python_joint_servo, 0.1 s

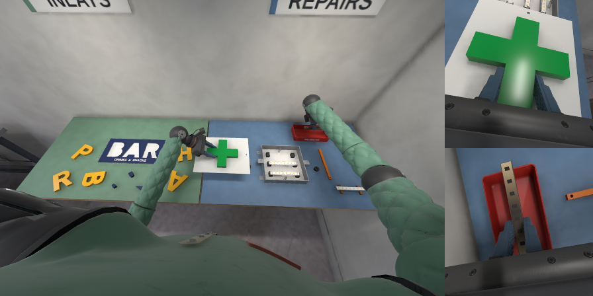R joints 48 27 -51 60 24 -91 -76, 950 -390 88, 7 -45 -89, -99 -17 0, 17. L joints -2 17 -3 112 63 -87 116, 606 170 123, 14 -75 -64, -98 -18 0, 48. Torso joints 930. Base. Camera 136 15 859, 56 13 -82, 22 -98 0
right.servo_j([0.844, 0.466, -0.889, 1.055, 0.420, -1.592, -1.333])
right.gripper.move(0.017)
left.servo_j([-0.038, 0.291, -0.054, 1.957, 1.107, -1.519, 2.029])
left.gripper.move(0.048)
torso.move(0.930)
base.move(0.000, 0.000, 0.000)

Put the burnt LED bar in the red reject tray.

right.servo_j([0.852, 0.463, -0.890, 1.036, 0.417, -1.578, -1.341])
right.gripper.move(0.009)
left.servo_j([-0.039, 0.290, -0.051, 1.958, 1.112, -1.518, 2.027])
left.gripper.move(0.035)
